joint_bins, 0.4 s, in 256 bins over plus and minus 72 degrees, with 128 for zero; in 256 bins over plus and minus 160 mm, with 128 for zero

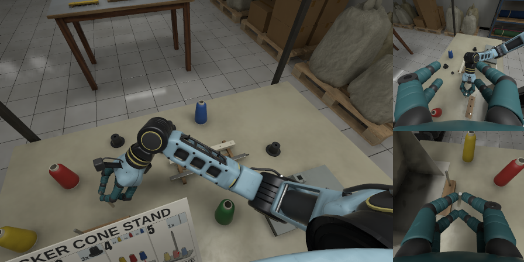R joints 27 7 -45 101 57 -82 47, 381 122 139, -11 69 -71, 99 15 0, 2, tips 19 -7 131, 19 12 131, -19 5 130, -19 -6 130. L joints 42 54 3 121 -68 88 -108, 409 183 473, 28 -82 -49, -95 -31 -3, 62, tips 19 39 131, 19 -39 131, -19 -39 131, -19 39 131. Torso joints 763. Base. Camera 125 -24 638, 59 -22 -78, -35 -94 0

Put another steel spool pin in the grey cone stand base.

130 140 144 129 135 125 128 0 128 128 128 128 128 128 128 128 128 128 128 128 128 128 128 128 128 128 128 142 128 128 128 128 128 128 128 128 128 128 128 128 128 128 128 128
